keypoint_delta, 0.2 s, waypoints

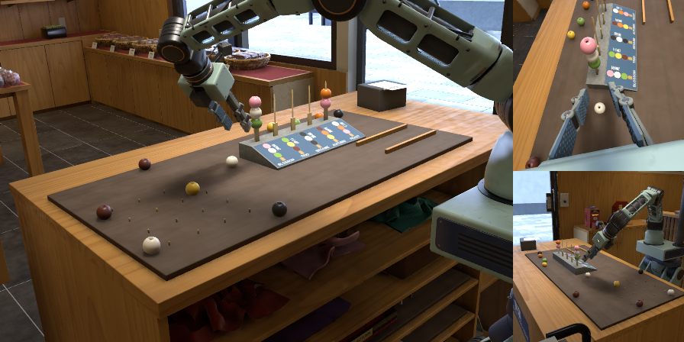R -65 343 1243, 34 75 56, 87 -2 -50, 41. Base. Camera 468, -2 35 94, 100 5 0

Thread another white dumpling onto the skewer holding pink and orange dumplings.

R482540495508493505505495501 B500500500
